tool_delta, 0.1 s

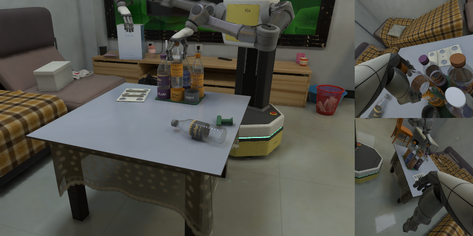R -333 215 2007, 2 100 2, 43 1 -90, 99, tips 9 -7 133, 25 109 135, 6 109 135, -12 109 131. L 1 291 1431, 0 100 0, 92 0 40, 58, tips 14 -20 134, 24 -97 138, 7 -91 135, -11 -93 131. Base. Camera 1022, 0 40 92, 100 0 0

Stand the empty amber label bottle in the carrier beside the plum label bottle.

R500500500500500500501t500500500i500500500m500500500r500500500 L498504508501503500485t497488498m500512498r500499500 B500500500
